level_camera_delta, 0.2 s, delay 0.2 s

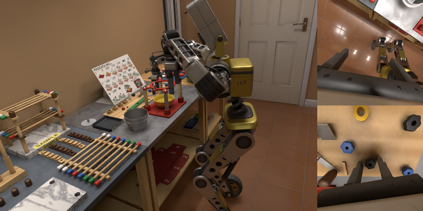R -78 685 1777, 0 100 0, 30 0 95, 39. L 33 383 1000, 0 100 0, 27 0 96, 110. Base. Camera 709, -4 43 90, 100 10 0

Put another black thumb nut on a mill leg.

R500500500500500500461 B500500500
